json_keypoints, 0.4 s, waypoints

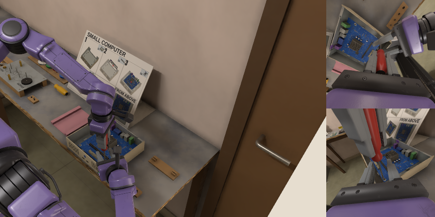R 413 -110 89, 39 87 -31, 91 -41 0, 36. L 411 -112 157, 0 1 -100, -90 -43 0, 24. Base. Camera -56 -701 974, 60 45 -66, 65 -75 8
{"right": {"points": [366.2, -214.3, 126.3, 387.7, -98.7, 89.3, 439.0, -122.0, 89.2]}, "left": {"points": [411.3, -112.4, 277.4, 391.4, -121.0, 157.4, 430.9, -102.3, 157.5]}, "base": [0.0, 0.0, 0.000]}

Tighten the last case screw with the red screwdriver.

{"right": {"points": [366.5, -214.5, 126.1, 388.0, -98.9, 89.1, 439.3, -122.2, 89.0]}, "left": {"points": [410.5, -109.7, 276.2, 397.9, -99.9, 156.3, 422.8, -119.6, 156.2]}, "base": [0.2, 0.0, 0.000]}
